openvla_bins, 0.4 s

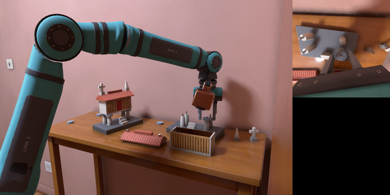R 251 80 907, 3 98 20, 96 2 -26, 44. Camera 349, -4 -98 -20

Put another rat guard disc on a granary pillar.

117 109 122 128 128 128 102
